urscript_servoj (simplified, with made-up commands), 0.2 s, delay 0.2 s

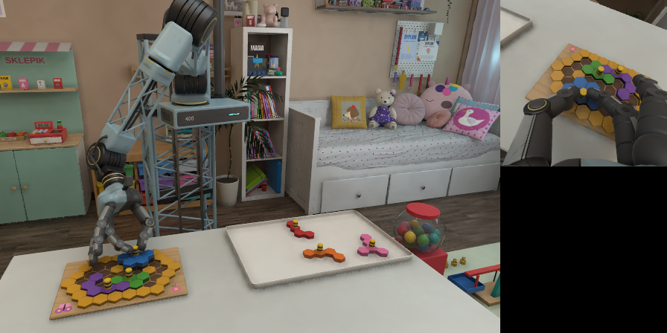R joints 19 63 -37 115 -53 -69 115, 644 -425 58, 78 1 -63, 9 -99 10, 9, tips 0 -18 175, 30 94 176, 0 14 178, -30 95 176. Torso joints 554. Camera 1459 -605 541, -79 52 -32, 54 84 2
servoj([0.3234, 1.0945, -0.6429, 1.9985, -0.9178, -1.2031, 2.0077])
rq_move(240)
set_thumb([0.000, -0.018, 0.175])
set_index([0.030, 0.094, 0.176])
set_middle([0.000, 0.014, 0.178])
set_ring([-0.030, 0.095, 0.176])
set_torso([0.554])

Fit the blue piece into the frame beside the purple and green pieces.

servoj([0.3280, 1.1055, -0.6365, 1.9929, -0.9101, -1.2040, 2.0010])
rq_move(255)
set_thumb([0.000, -0.005, 0.170])
set_middle([0.000, -0.007, 0.169])
